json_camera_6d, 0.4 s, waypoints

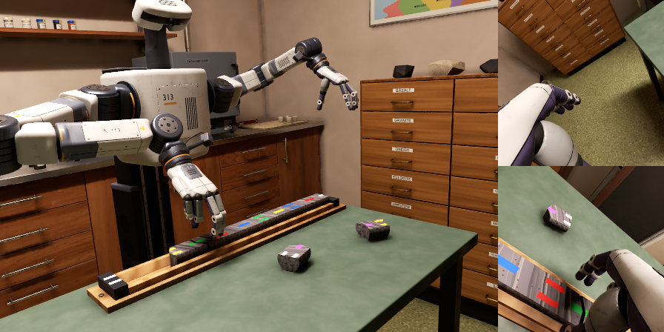R -93 129 845, 6 98 21, 67 11 -73, 62, tips 15 8 124, 24 85 126, 6 85 125, -10 40 66, -21 39 59. L 289 -199 1332, 6 98 21, -78 -8 62, 96, tips 15 12 123, 21 -106 124, 4 -106 125, -13 -107 122, -28 -104 102. Base. Camera 366, -6 -98 -21
{"right": {"position": [-0.093, 0.129, 0.845], "rotation": [0.738, -0.187, 0.649, 0.672, 0.113, -0.732], "gripper": 0.062, "thumb": [0.015, 0.008, 0.124], "index": [0.024, 0.085, 0.126], "middle": [0.006, 0.085, 0.125], "ring": [-0.010, 0.040, 0.066], "little": [-0.021, 0.039, 0.059]}, "left": {"position": [0.289, -0.199, 1.332], "rotation": [-0.627, 0.200, -0.753, -0.777, -0.083, 0.624], "gripper": 0.096, "thumb": [0.015, 0.012, 0.123], "index": [0.021, -0.106, 0.124], "middle": [0.004, -0.106, 0.125], "ring": [-0.013, -0.107, 0.122], "little": [-0.028, -0.104, 0.102]}, "base": [0.000, 0.000, 0.000]}

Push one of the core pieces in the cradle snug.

{"right": {"position": [-0.088, 0.155, 0.854], "rotation": [0.734, -0.192, 0.651, 0.675, 0.109, -0.729], "gripper": 0.061, "thumb": [0.015, 0.008, 0.124], "index": [0.024, 0.086, 0.125], "middle": [0.006, 0.085, 0.125], "ring": [-0.010, 0.040, 0.066], "little": [-0.021, 0.040, 0.059]}, "left": {"position": [0.288, -0.199, 1.331], "rotation": [-0.627, 0.200, -0.753, -0.777, -0.083, 0.624], "gripper": 0.096, "thumb": [0.015, 0.012, 0.123], "index": [0.021, -0.106, 0.124], "middle": [0.004, -0.106, 0.125], "ring": [-0.013, -0.107, 0.122], "little": [-0.028, -0.104, 0.102]}, "base": [0.000, 0.000, 0.000]}
